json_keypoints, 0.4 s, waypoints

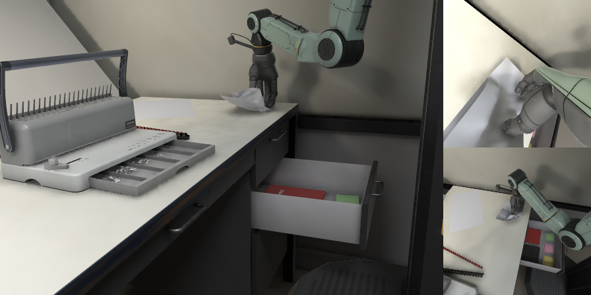R 450 -254 353, 2 43 -90, -3 -90 -43, 73, tips 20 9 149, 27 101 150, 5 101 150, -16 97 145. Camera -13 1172 619, 37 -89 -27, -92 -38 -3
{"arm": {"points": [448.4, -304.9, 461.9, 451.9, -211.6, 373.3, 448.9, -295.7, 333.6], "thumb": [19.6, 9.1, 149.2], "index": [27.3, 101.2, 149.9], "middle": [5.0, 101.3, 149.8], "ring": [-15.9, 97.0, 145.1]}}

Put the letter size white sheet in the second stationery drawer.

{"arm": {"points": [449.6, -276.9, 460.2, 452.3, -204.2, 354.1, 449.1, -294.3, 332.8], "thumb": [19.5, 9.6, 149.2], "index": [27.4, 102.6, 149.9], "middle": [5.0, 101.7, 149.8], "ring": [-15.9, 97.2, 145.1]}}
